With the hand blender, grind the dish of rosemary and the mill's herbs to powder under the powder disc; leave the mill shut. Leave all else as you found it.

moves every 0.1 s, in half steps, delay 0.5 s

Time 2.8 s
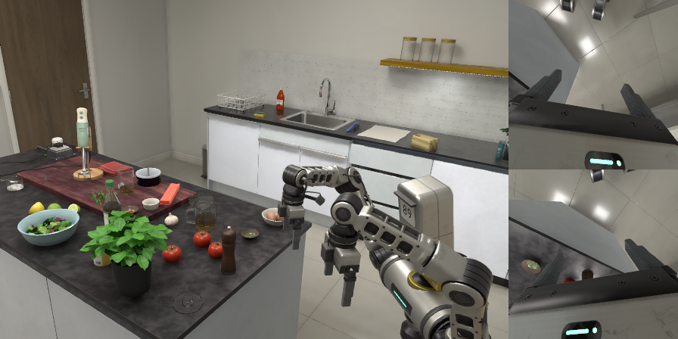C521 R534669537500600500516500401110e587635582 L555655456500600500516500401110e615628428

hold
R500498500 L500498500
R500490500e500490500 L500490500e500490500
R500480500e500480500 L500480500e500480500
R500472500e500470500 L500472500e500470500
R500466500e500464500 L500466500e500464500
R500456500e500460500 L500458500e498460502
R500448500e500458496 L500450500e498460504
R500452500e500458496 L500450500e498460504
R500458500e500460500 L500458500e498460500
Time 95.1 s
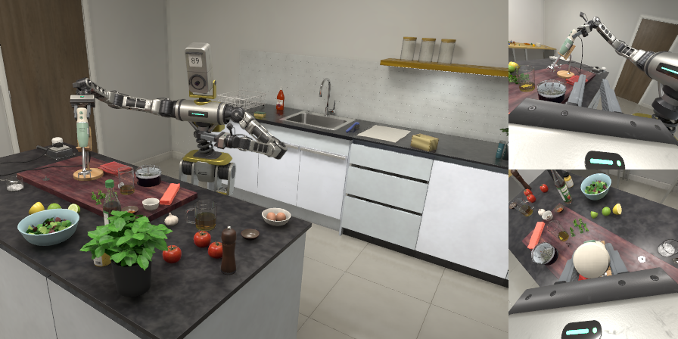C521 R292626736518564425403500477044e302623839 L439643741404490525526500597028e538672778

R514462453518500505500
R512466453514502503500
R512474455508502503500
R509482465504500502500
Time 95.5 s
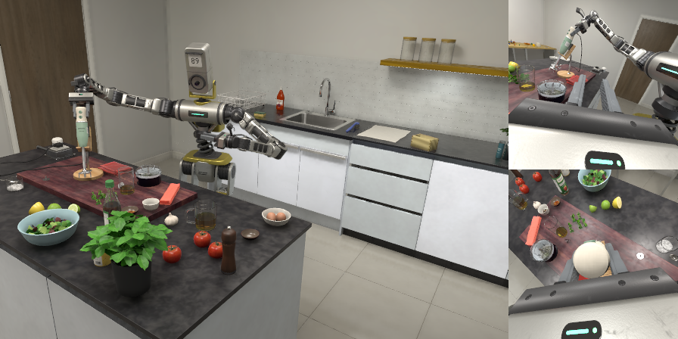C521 R293623732516573434403500477044e304616830 L439643741404490525526500597028e538672778

R506486476502500502500
R503490490
hold
R502494502
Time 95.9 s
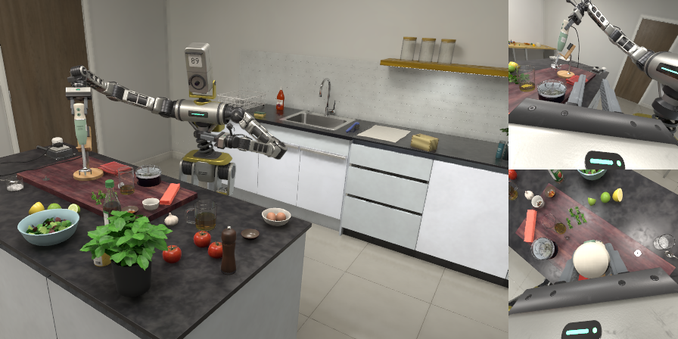C521 R296617722513583447403501477044e312606811 L439643741404490525526500597028e538671778

hold
hold
hold
R502492504
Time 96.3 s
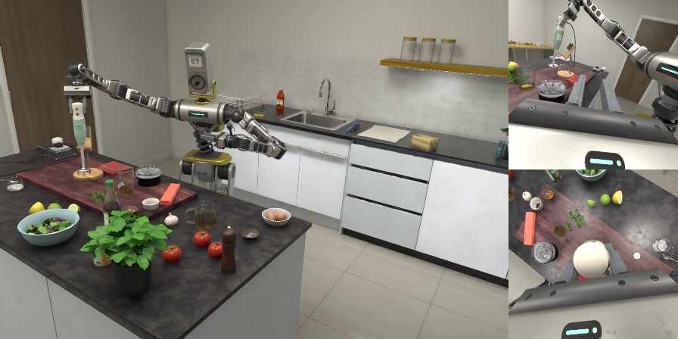C521 R297615716512585449403500477044e318602802 L439643741404490525526500597028e538672778

R504492504
hold
hold
hold
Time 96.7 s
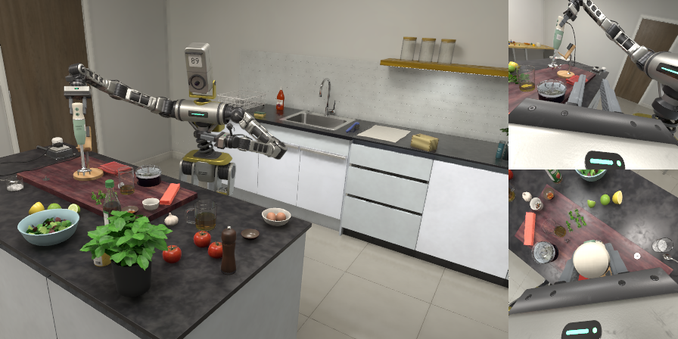C521 R297615716512585449403500478044e318602802 L439643741404490525526500597028e538672778

R516486503500502500500 L494500496498498496500
R536480503500506500500 L485502487497498490508
R560474503502508500500 L476502478495496482500
R574470502504512498500 L468502473496496476513
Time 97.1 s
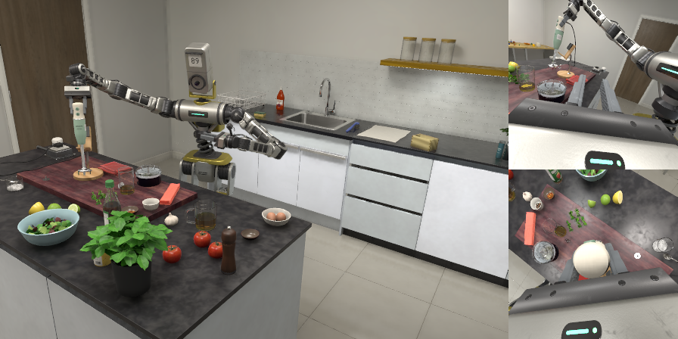C521 R297615716512585449403500478044e318602802 L439643741404490525526500597028e538672778

R586464501504514498500 L464502469496496472500
R592462501506514500500 L461504465494494469507
R596460502506514500500 L459504463493492467500
R596462502506514500500e533462489 L459502463493494467507
R594462504506516500500e539460485 L459502463494494469500
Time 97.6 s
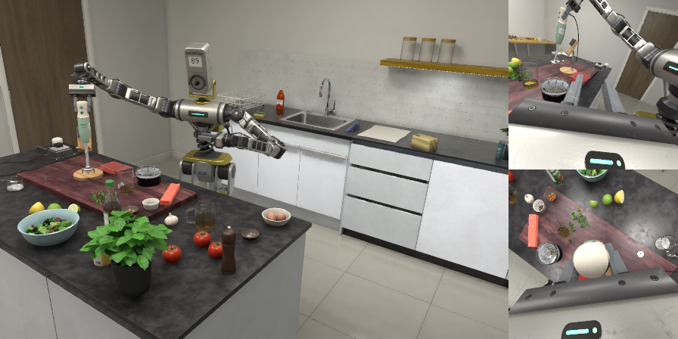C521 R304613716510586450402500481044e317601804 L435643738403498524524500597036e537669773

R592462503506516500500e546462482 L461502463495494467507
R594464502504514500500e550466478 L461502465493494467500
R596466502504514500500e556468476 L461500465492494469507
R596472502504512500500e556470476 L465500467494494471500
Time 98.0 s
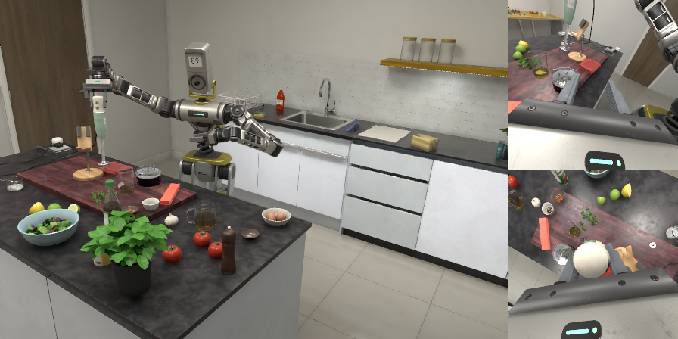C521 R324606716505588453400501492044e322596803 L426644730404522520520499598050e531662760

R596480502504508500500e554474480 L470500470494494473500
R588492503 L478502476496494480500
R576504502500502500500 L485500485497496488500
R554512502 L493498493498498494500
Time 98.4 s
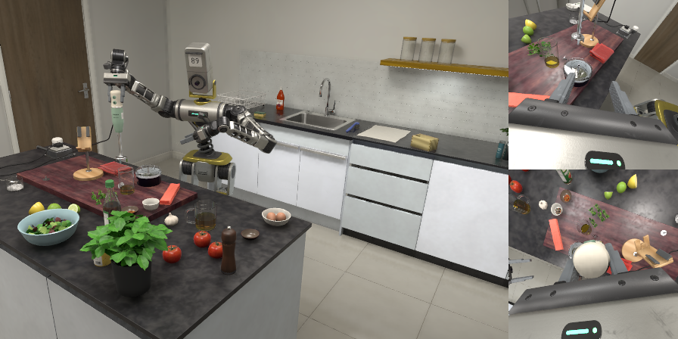C521 R348598716499591458400501505044e334586798 L416645721413548514515499599071e516651746

R536516501 L498500500
R516514501
R504508502
R498500504
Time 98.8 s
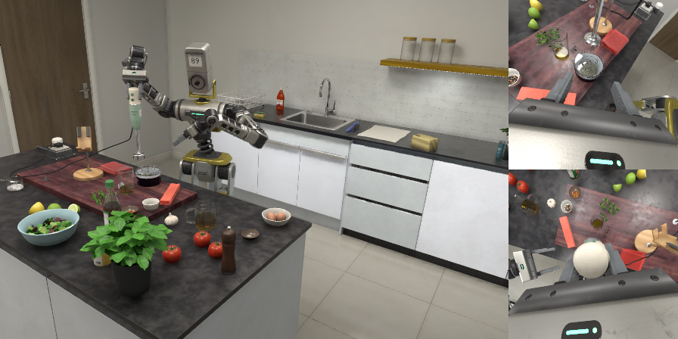C521 R366596716497592461401501510044e342582794 L410645715422562509511500599071e509645741

R500498504
hold
hold
hold
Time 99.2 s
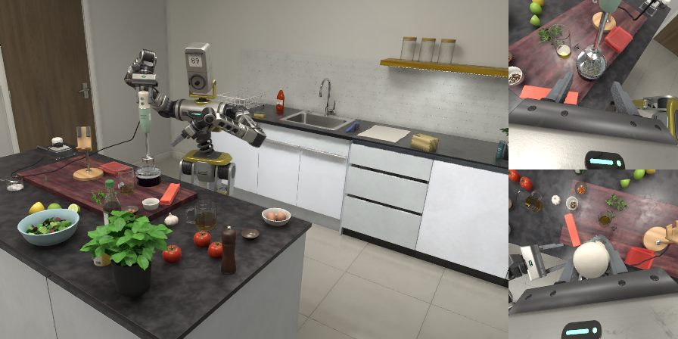C521 R375600716496592460401501511044e343583793 L409645714424564508511500599071e507644740

hold
hold
hold
hold
